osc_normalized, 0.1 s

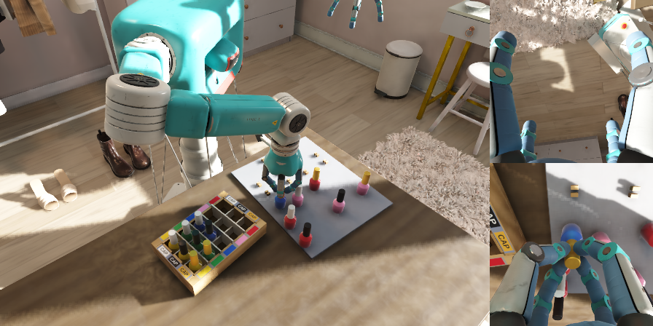R 407 -349 79, 0 0 -100, 99 17 0, 10, tips 0 -11 123, 12 0 123, 0 13 123, -12 0 123. L 476 194 302, 0 0 -100, 0 -100 0, 126, tips 0 73 123, 73 0 123, 0 -73 123, -73 0 123. Base. Camera 518 -907 692, -25 69 -68, 94 33 -1

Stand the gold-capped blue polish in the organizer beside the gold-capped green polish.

[-0.024, -0.046, 0.102, 0.000, 0.000, 0.014, 1.00, 0.000, 0.000, 0.000, 0.000, 0.000, 0.000, 0.000, 0.000, 0.000, 0.000, 0.000, 0.000, 0.000, 0.000, 0.000, 0.000, 0.000, 0.000, -1.00, 0.000, 0.000, 0.000, 0.000, 0.000, 0.000, 0.000, 0.000, 0.000, 0.000, 0.000, 0.000, 0.000, 0.000, 0.000]
